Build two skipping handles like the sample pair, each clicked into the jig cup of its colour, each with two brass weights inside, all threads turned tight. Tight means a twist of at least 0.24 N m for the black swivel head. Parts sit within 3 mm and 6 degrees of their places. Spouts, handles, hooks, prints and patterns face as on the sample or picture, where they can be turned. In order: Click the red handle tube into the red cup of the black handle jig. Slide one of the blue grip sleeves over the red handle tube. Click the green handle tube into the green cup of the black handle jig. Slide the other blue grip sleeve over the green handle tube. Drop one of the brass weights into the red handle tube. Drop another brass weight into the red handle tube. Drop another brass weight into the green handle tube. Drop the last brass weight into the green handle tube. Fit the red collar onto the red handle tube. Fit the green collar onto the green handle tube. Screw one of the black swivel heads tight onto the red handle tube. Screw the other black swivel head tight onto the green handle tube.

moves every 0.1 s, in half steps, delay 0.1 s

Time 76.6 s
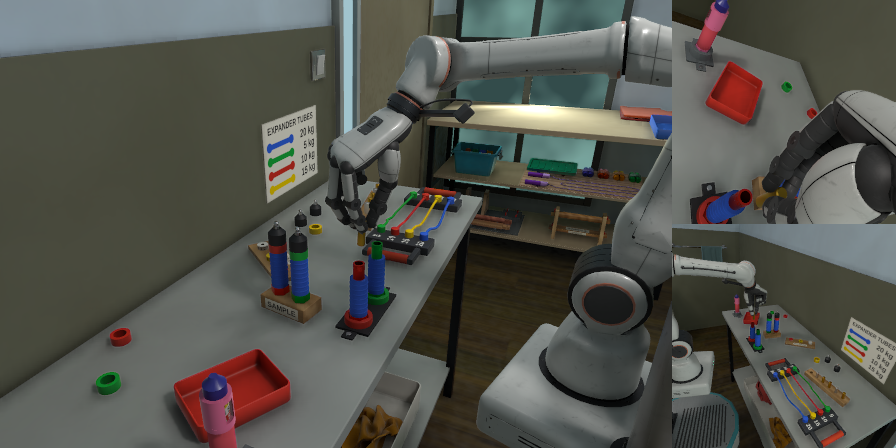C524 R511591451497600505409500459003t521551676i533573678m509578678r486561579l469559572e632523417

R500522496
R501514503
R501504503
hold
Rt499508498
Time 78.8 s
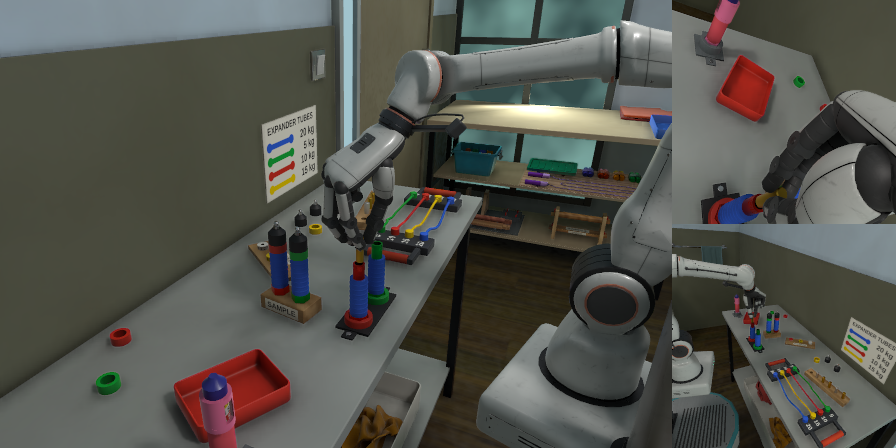C524 R510595449502600506409504459003t521551676i533573678m509578678r486561579l469559572e630522419

hold
R499502502
R497506501
R497508501
R500508500
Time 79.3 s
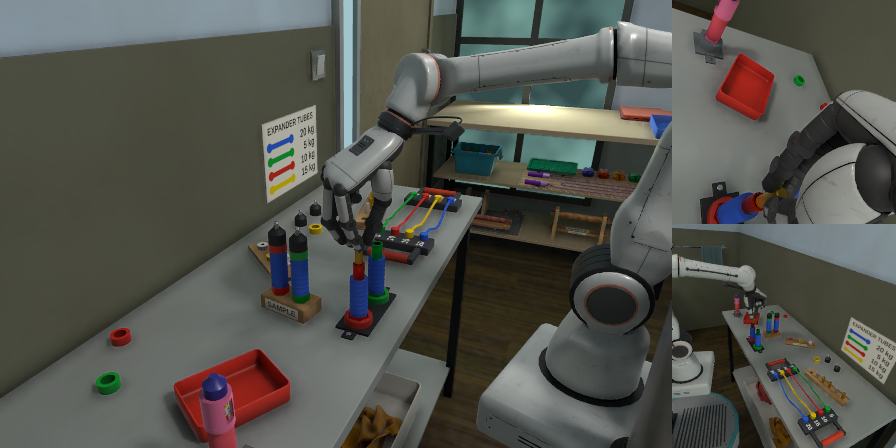C524 R510597450502600506409505459003t520551676i533573678m509578678r486561579l469559572e629522419

R502508501t501508497i500497499m500493496
R504506502
hold
R502498501
hold
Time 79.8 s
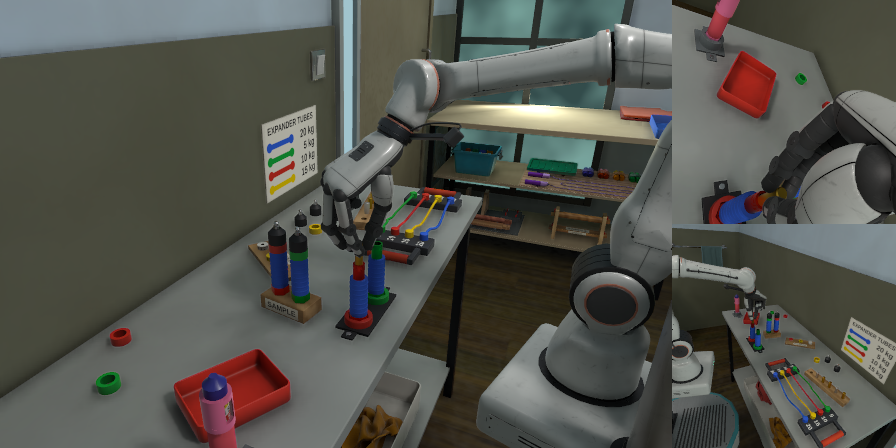C524 R510599450502600506409504459003t521550676i534572677m509577678r486561579l469559572e629522419

hold
R502506501
R502514501
R500518500
R500518500
R502516501
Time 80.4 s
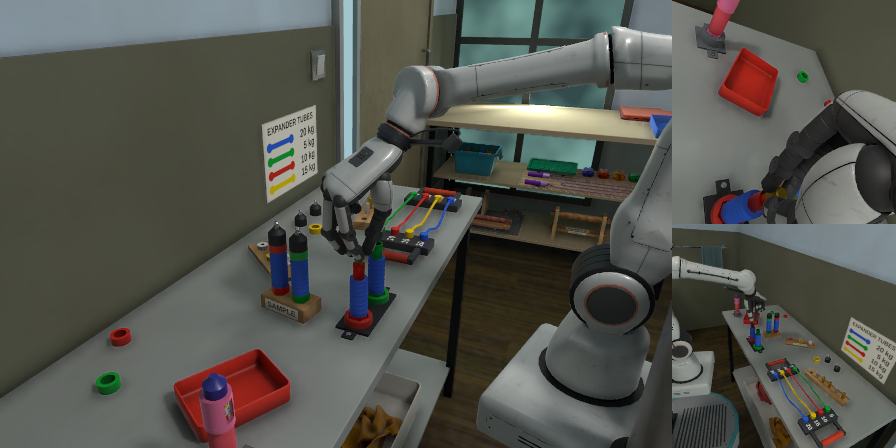C524 R510603450502600506409505459003t521550676i534572677m509577678r486561579l469559572e628522420

R502512501
hold
hold
hold
Rt500504499i500499500m499497499
R502496501t500501500i500499500m500499500
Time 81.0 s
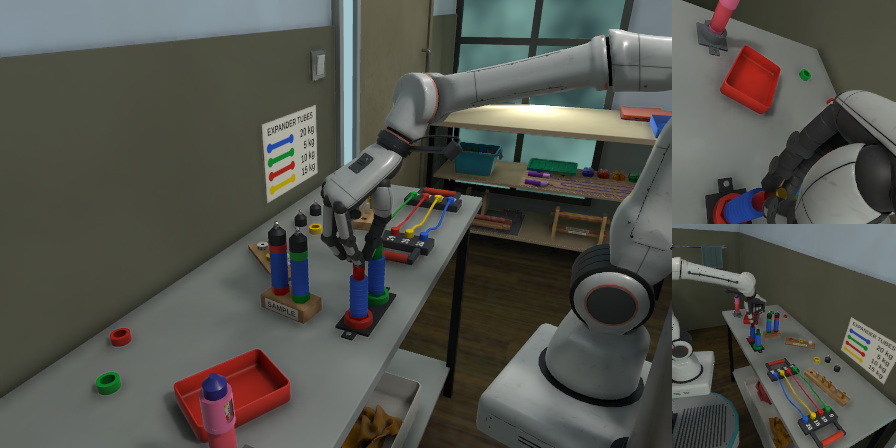C524 R510604450502600506409504459004t521550676i534573678m509578678r486561579l469559572e628522420

Rt500499500i500501500m500501500
Rt500498500i500502500m500502500
Rt500498500i500503500
Rt500497500i500503500m500503500
Rt500496500i500510500m500507499r500498505l501498503
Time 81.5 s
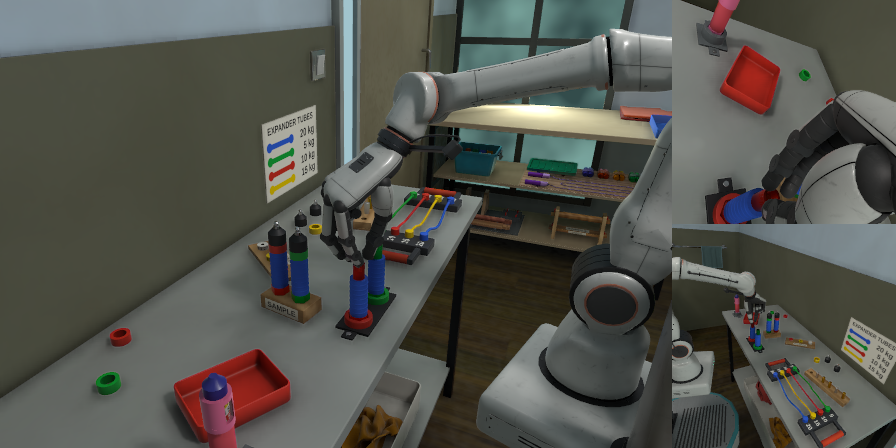C524 R510604450502600506409504459009t521547676i534575678m509580678r486561579l469559572e628522419

Rt500498500i500511500l501496505
Rt501500500m500504500r500497509l501498507
Rr500499506l500499504
R501494507t500496500i500507500m500506500r500500505l501500503
R503482517t500494500i500507500m500507500r500500503l501500502
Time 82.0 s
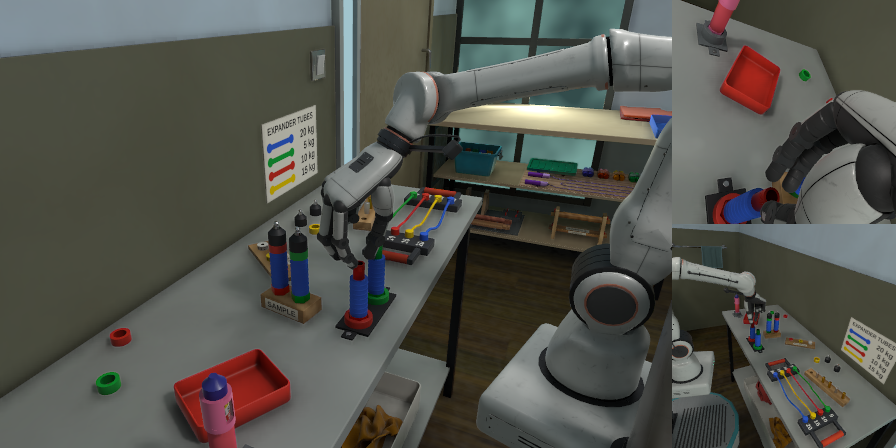C524 R510603451502600506409504459025t521543676i534590678m509590678r486558590l470556580e628522419

R506476536502502505500r500500503l501500502
R510478555502504510500r500500503l500500503
R517482575505506513500r500499502
R518484591510510522500r500499502l500500502
R519490599512514527500
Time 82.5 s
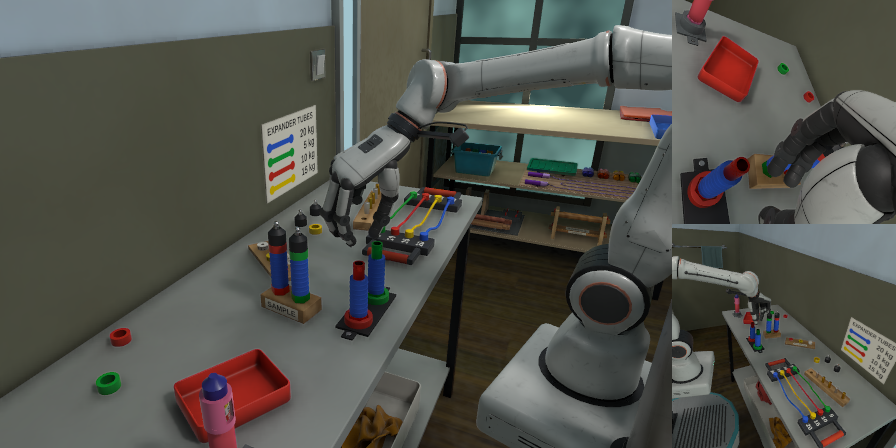C524 R512598467491599510407495463032t521540676i534593678m509594678r486557593l469556584e628522415

R522494602515518526500
R520498601515520526500
R520500601517522525500
R518504600519522526500
R517506598520520524500
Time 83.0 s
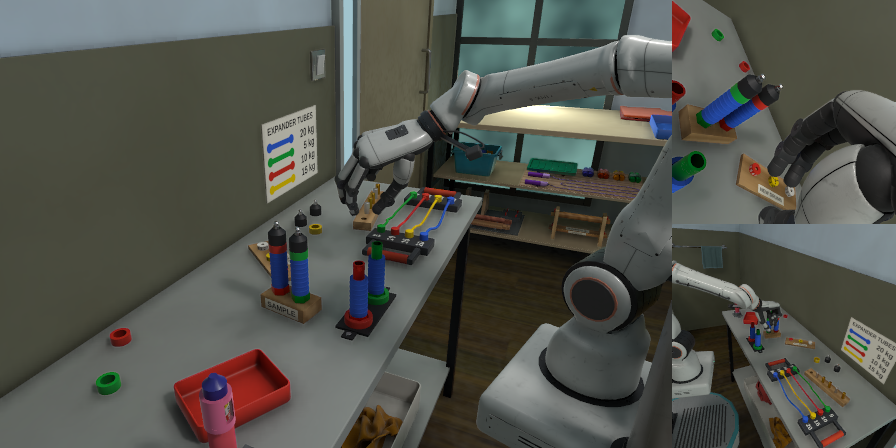C524 R516597498467590528406472480032t521540676i534593678m509594678r486557594l469556584e625523409

R519510599519520522500
R518510602518522519500
R515510603511522514500
R512510604502520505500
R511510603494520495500
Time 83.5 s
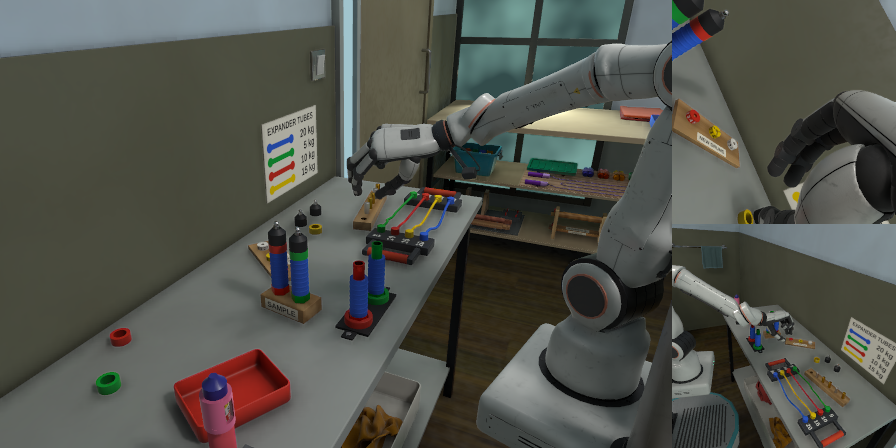C524 R520599525462583541408462493032t521540676i534593678m509594678r486557594l469556584e617520418

R508510600485520489500
R507508597480520487500
R505510596476518485500
R505512596474518484500
R505516596474520484500
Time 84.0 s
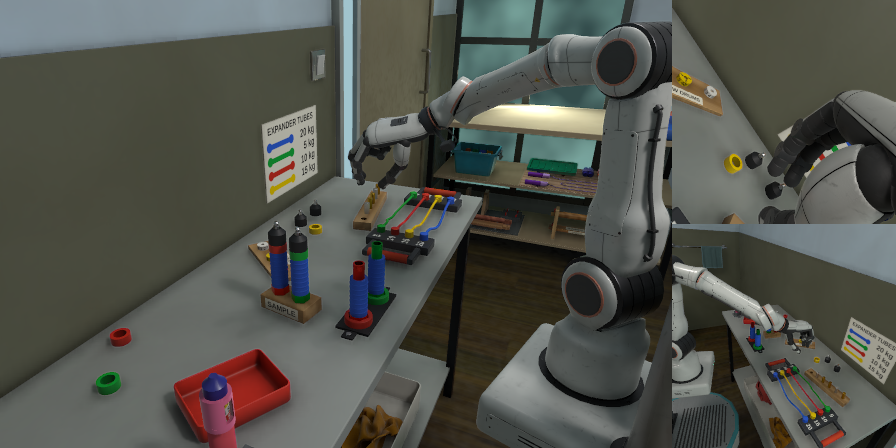C524 R523603553482595525404477518032t521540676i534593678m509594678r486557594l469556584e607521441

R507518597474518484500
R507524602474518484500
R506530595476514485500
R505534581479510488500
R504538563486508492500
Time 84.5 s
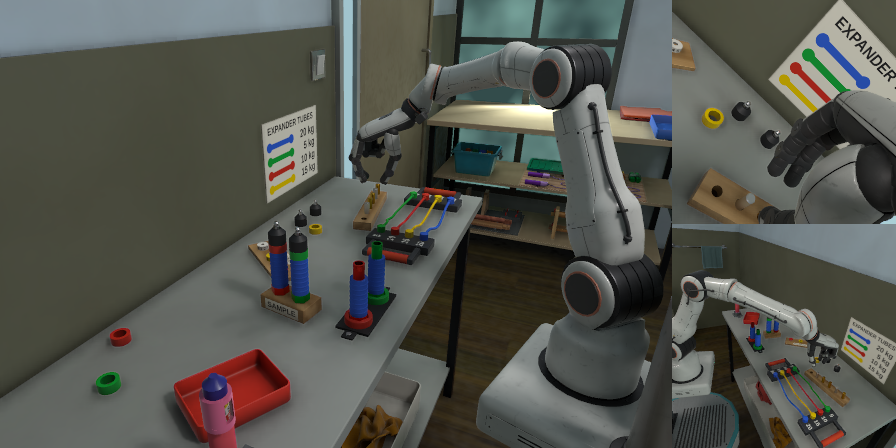C524 R526610576497600504405496532032t521540676i534593678m509594678r486557594l469556584e596533471

R504540544494504495500
R503534523499502497500
R500526509
R497516501
R499506497500500500500
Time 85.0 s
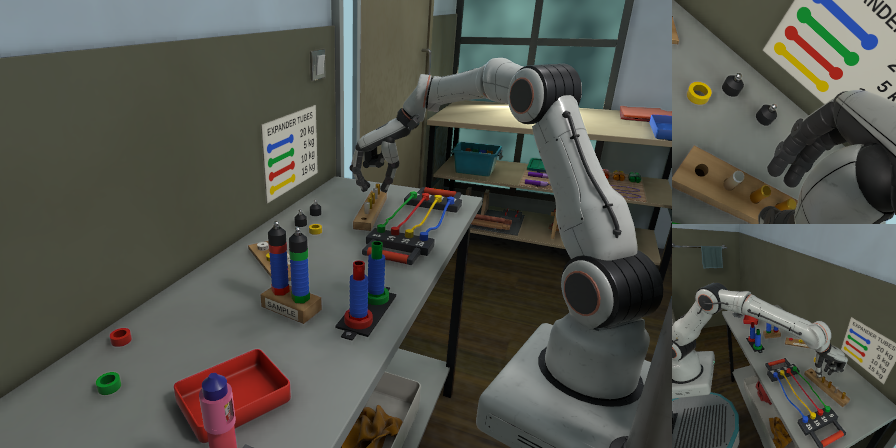C524 R527619582500600500406500534032t521540676i534593678m509594678r486557594l469556584e594539479

R499500497500500500500
R501498498
hold
R498500499t500503500i500496500m500495500
R491508500
R488516501t500503500i500496500m500495500
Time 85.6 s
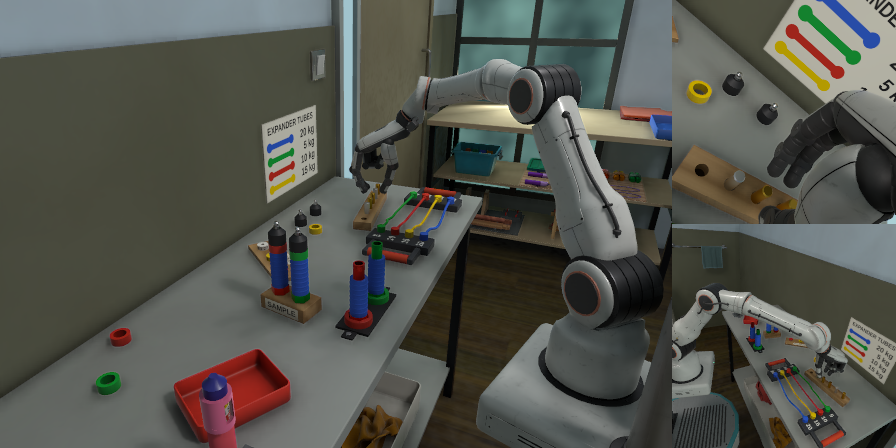C524 R526620582500600500406500534027t521542676i534590678m509590678r486557594l469556584e593540480

R490524502t500503500i500496500m500495500
R495526502i500496500m500495500
R498526499t500503500i500496500m500495500
R501518498t500503500i500496500m500495500
R503510497t500503500i500496500m500495500
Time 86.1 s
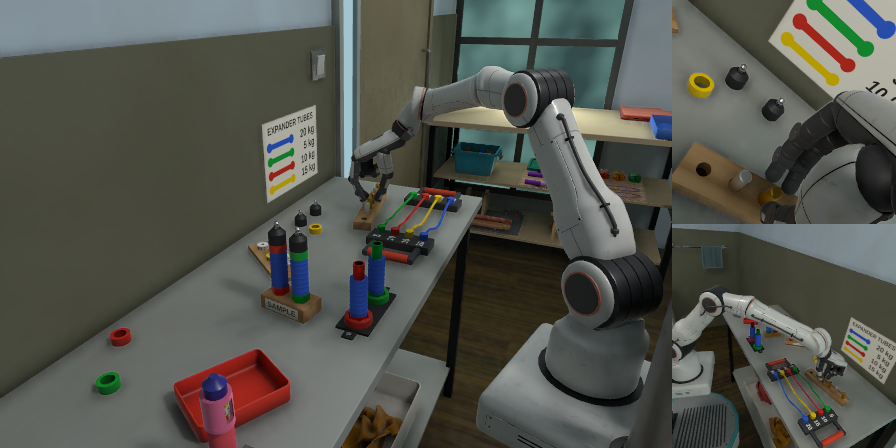C524 R524627583500600500406500534016t522546676i534584678m509582678r486557594l469556584e592541482

R501502498t500503500i500496500m500495500
R501498498t500503500i500495500m500495500
Rt499503500i500495500m500495500
Rt499503501i500495500m500496500
Rt500499500i499500500m500499499
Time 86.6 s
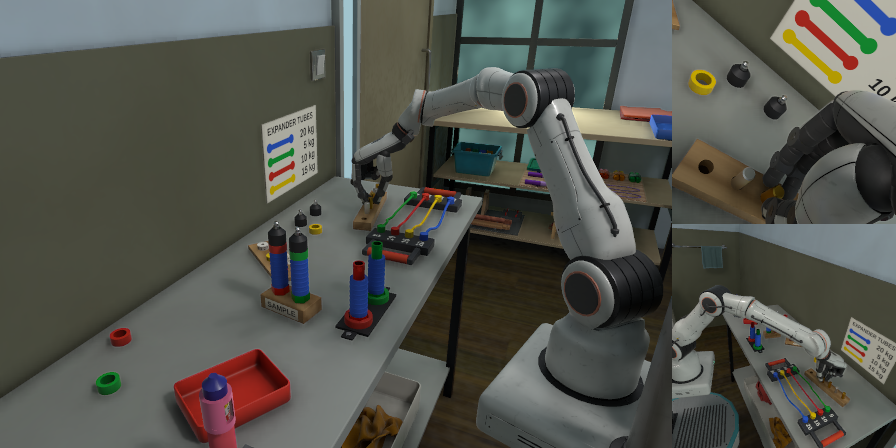C524 R524628583500600500406500534006t521549677i534578678m509575679r486557594l469556584e592541481

Rt501504498i499499499m500498498r500500499
Rt501508497i499497498m499497498r500500496l501501496
Rt501510497i499496498m499496498
R502496496t501508498r500500496l501501496
Rt500504499i499496499m500499500r500500496l501501497
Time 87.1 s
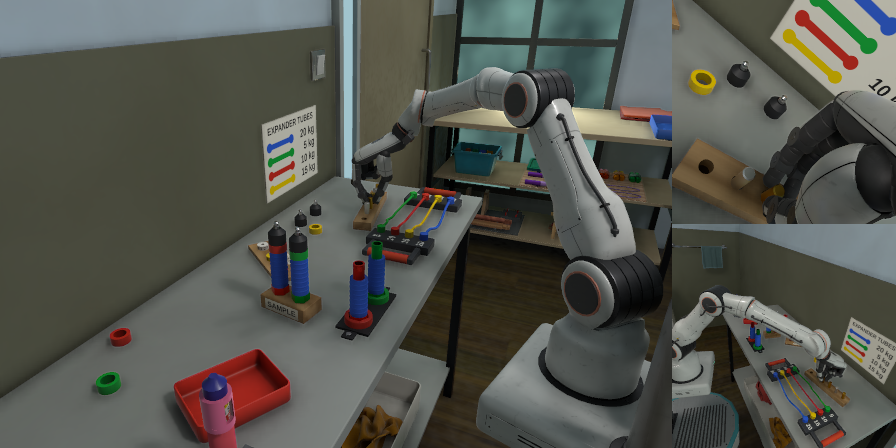C524 R524628583500600500406500534003t522552676i534579678m508574677r486557590l470557580e592541481

Rr500500496l501501497
Rr499501496l500501497
R501496498r499501496l500501497
R501482498
R501466498t501505499i499495499r500501497l500501497
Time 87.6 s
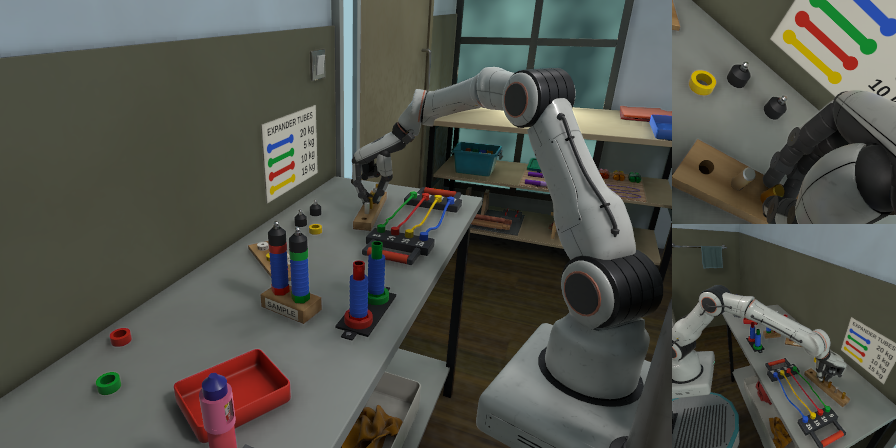C524 R524627583500600500406500534004t521551676i534578678m508574677r486558584l470558575e593541481

R501444494
R498432484500498500500m500498500r500502498
R496422461500496500500t501506498i499495498m500498499r500502498l500500499
R495422438500494500500t501508498i498494498m500497499
R493432418500490500500r499502498
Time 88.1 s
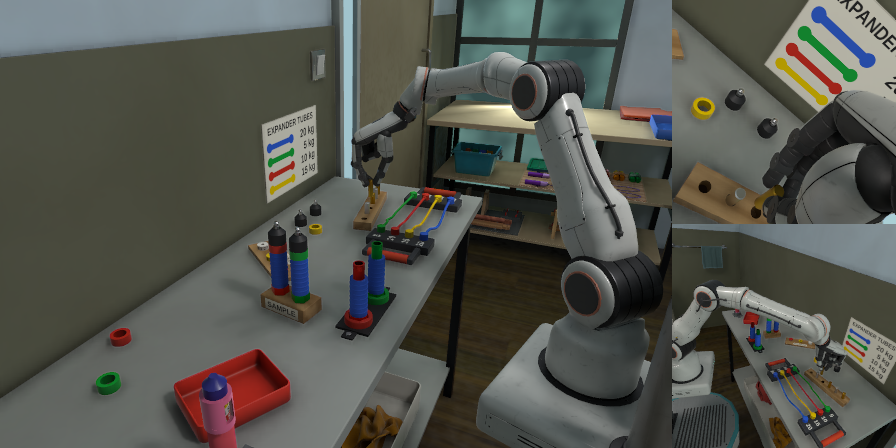C524 R523607573499600501405499531003t521551676i534578678m509573678r486560580l469559573e595535473

R491444408498486499500t501509498m500497499
R491452404498484499500i499493498
R491458402498482499500
R491462397498480499500
R490468395496480498500
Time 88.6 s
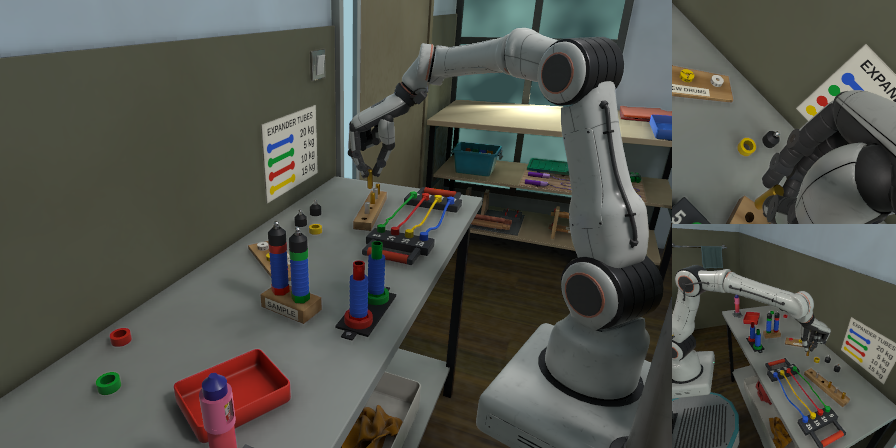C524 R521595547499600502401499516002t521552676i534578679m509573678r485561580l469559573e599525455

R488472394496482500500
R490474395496482500500
R492476396498480499500
R490478395498480499500
R489482392496480500500
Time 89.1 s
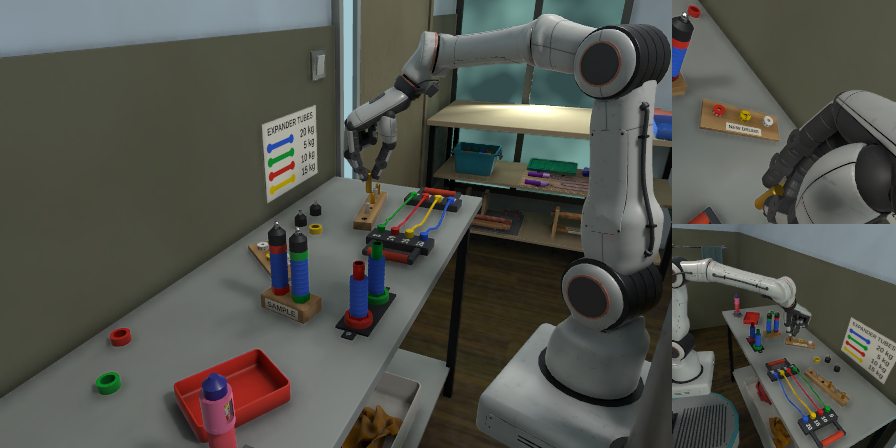C524 R518589518499600501400499498002t521552676i534578679m509573678r485561580l469559573e606521438

R491484393496482500500
R490486395498482499500
R491488393498480499500i498492497
R491490393496480500500
R489492392496482500500
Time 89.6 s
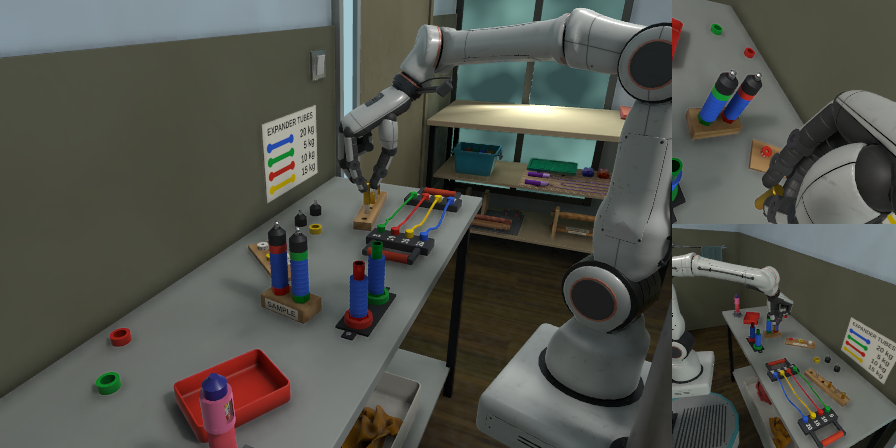C524 R515586492499600501402499483002t521552676i534577679m509573678r485561580l469559573e615520424

R488494394496482500500
R489496392497482501500
R492500396497484501500
R491504397497488501500
R491510408497492501500
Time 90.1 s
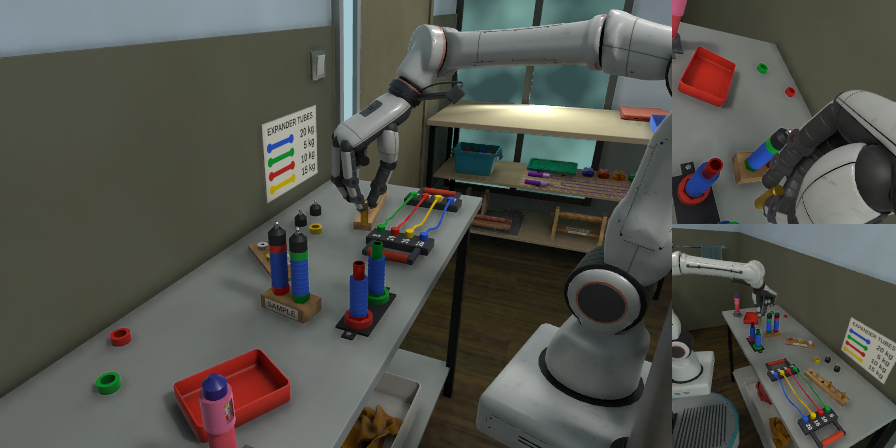C524 R512586463499600500405499469002t521552676i534577679m509573678r485561580l469559573e626521417

R493514422497494501500
R496524446t502509498m500499500
R497532468
R499532487
R501524498
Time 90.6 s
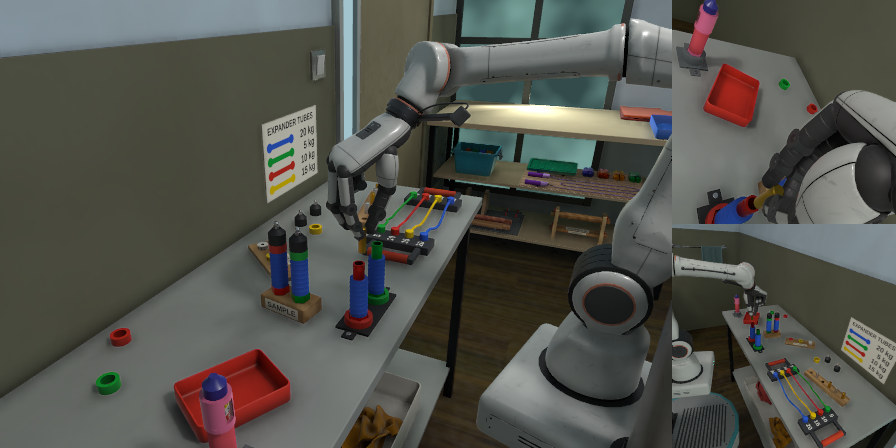C524 R511593450499600499406499466002t521552676i534577679m509573678r485561580l469559573e631522417

hold
R502502501t502505498i498494497m500500499
hold
hold
hold
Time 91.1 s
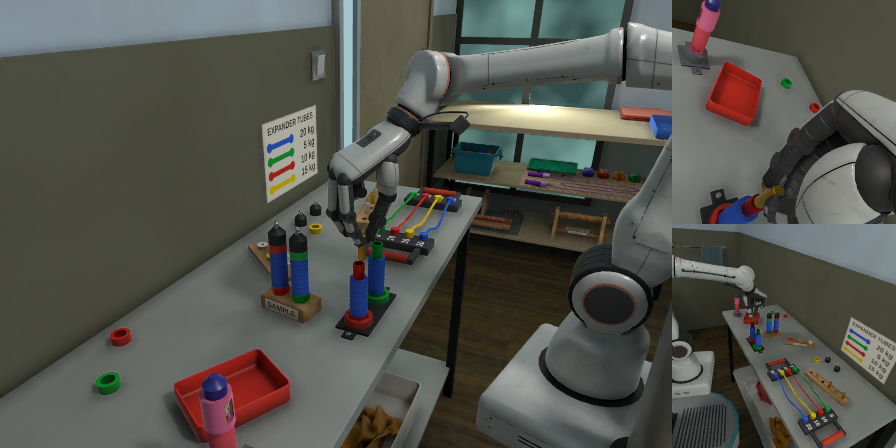C524 R511594450499600499406499466002t521552676i534578678m509573677r485561580l469559573e631522417

hold
R499500502
Rm500500501r500499500
R501498503
hold
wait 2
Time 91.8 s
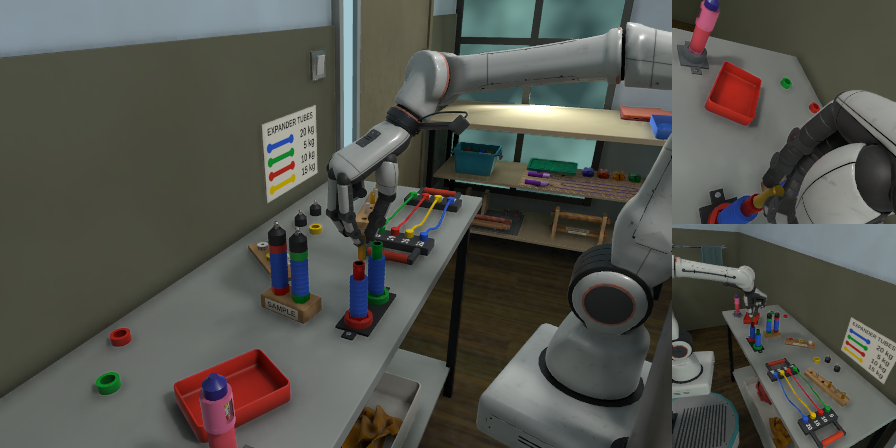C524 R511594451499600499406499466002t521552676i534578678m509573678r485560580l469559573e631522417

R500502500502500501500
R498506499505500502500
R498506499
R500506500
R499508502499500502500
R497508503
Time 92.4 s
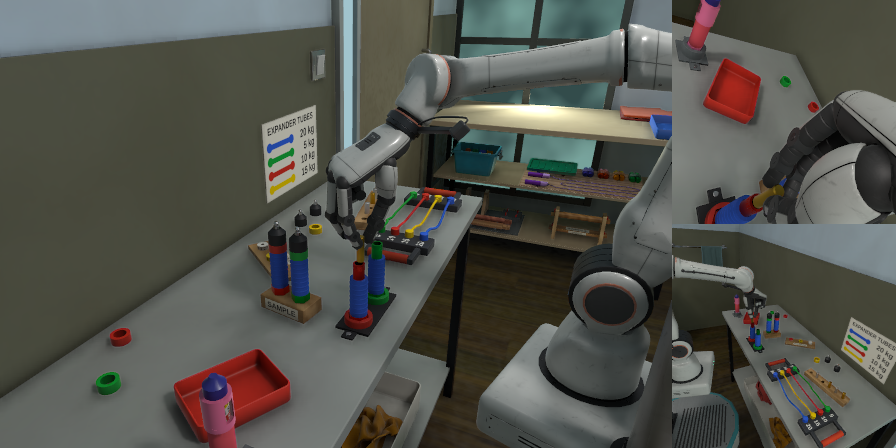C524 R510596450498600501406498466002t521552676i534578678m509573678r485560580l469559573e632523417

R499508502
R502508501t503506499i498493498r500501500
Rt503507498m500499499
R502500501t503508497i498492497
Rt503509497r500500499
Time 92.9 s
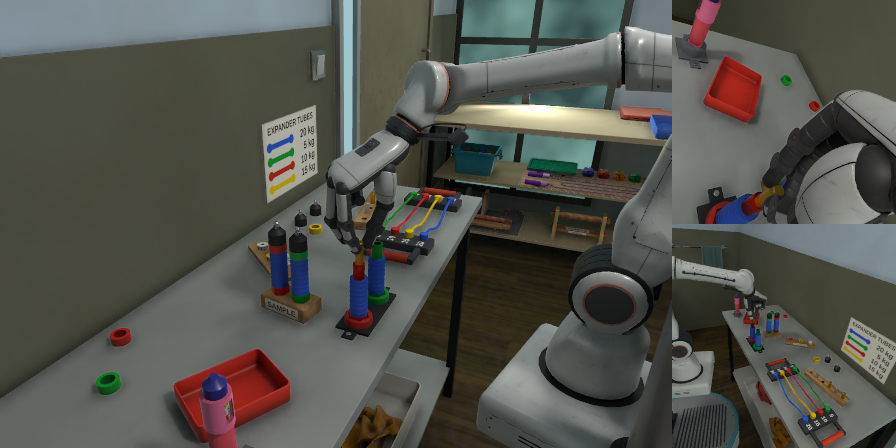C524 R510598451497600501406498466002t522552676i534578678m509573678r486561580l469559573e631522417

hold
R502500501i498492497
R502508501
R502516501
R502520501
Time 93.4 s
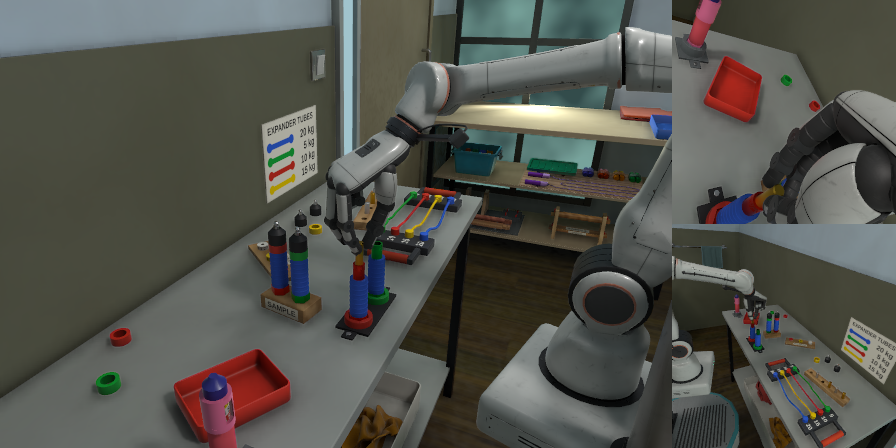C524 R510599451497600501406498466002t522552676i534578678m508573677r486561580l469559572e631522417

R502522501
R500518500
R500512500
R502504501
hold
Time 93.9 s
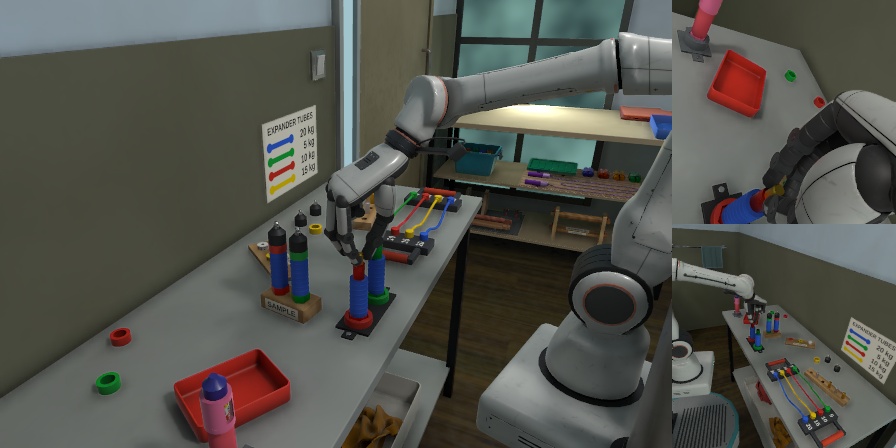C524 R510604450497600501406498466002t522552676i534578678m508573677r486561580l469559573e631522417

Rt502507498
Rt502505499i498493498m500500501
Rt502504499i499495498
Rt501502500i500498500m500500499
R502496501t500500499i500501500m500501499
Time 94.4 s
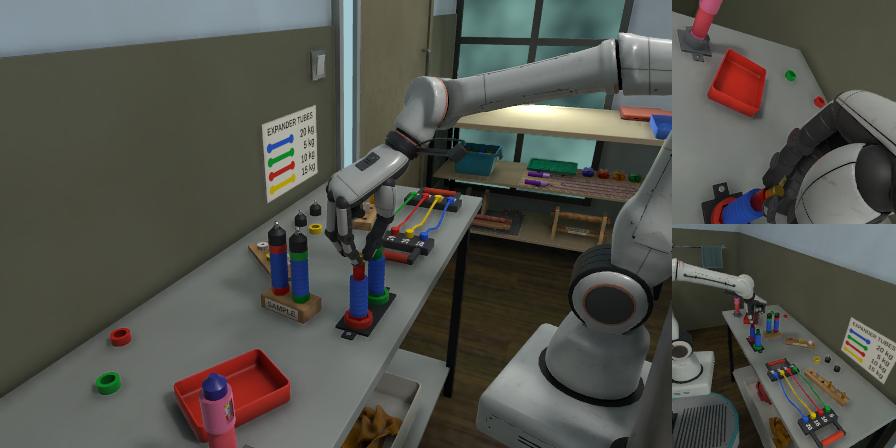C524 R510604451497600501406498466003t522551676i535578678m508573678r486561580l469559572e631522417

Rt500499500i500501500m500502500
Rt500498499i499502499m500502500
Rt500498500i500502499m500503500
Rt500494500i500507499m500508500r500499502l500499502
Rt500495501i500507500m500512500r500496505l500500504
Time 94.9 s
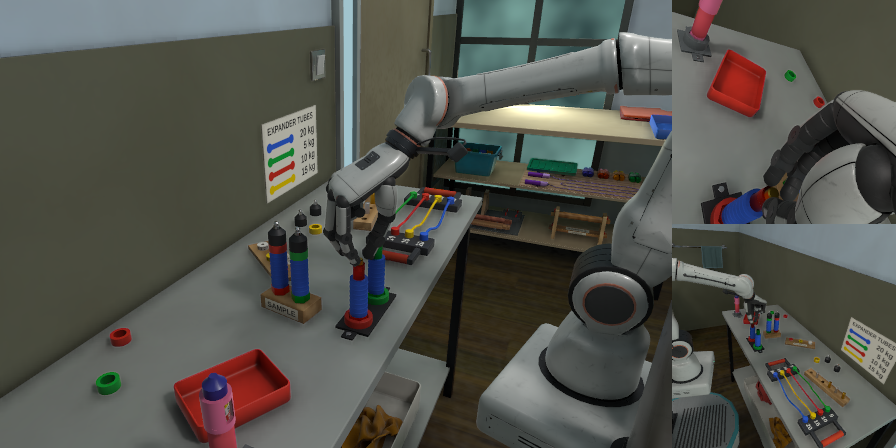C524 R510604451497600501406498466014t521546676i534584677m508580677r486560581l468558574e631522417

Rt500497501i499504501m500509501r500497509l501498504
Rt500501501r500499506l502496505
R502494505t500497500i500505500m500506500r500500504l501497505
R503484517t500495500i500506500m500507500r500500503l500500503
R506476536501502503500r500500503l501500503
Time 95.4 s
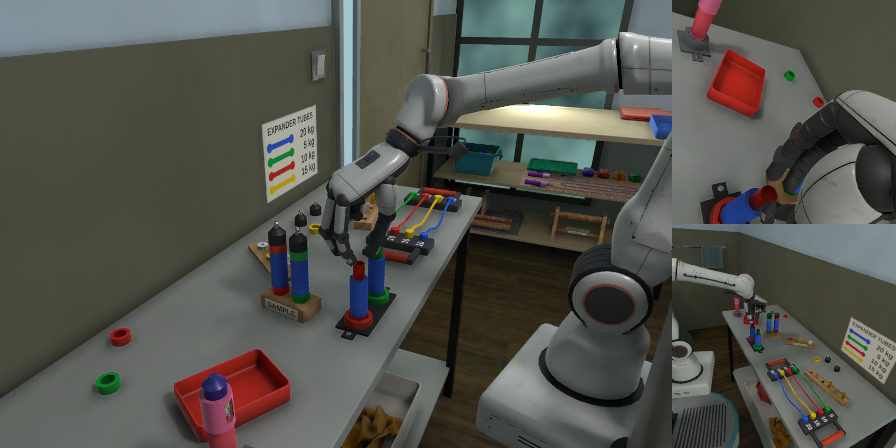C524 R510602452497600501406498466027t521542676i534591678m508591678r486557589l469555580e630522417

R511476560503502508500r500500503
R515480579505504513500r500500503l501500503
R520486597509510519500
R521492604514514524500l500500502
R522496607517518525500r500500501l500500501
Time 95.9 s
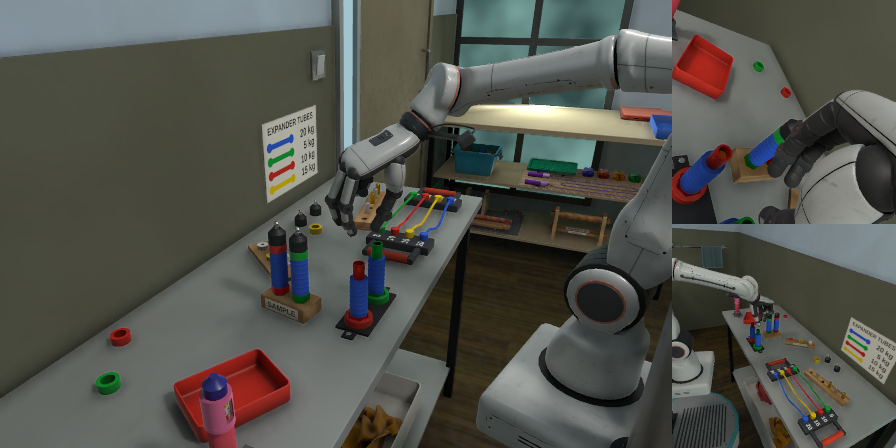C524 R513597475482598508405485472032t521540677i534592678m508593678r486557593l470555584e628522412

R522498607517520525500
R521500604518520523500
R520506606521520522500
R519508605522520523500
R518508607521522521500
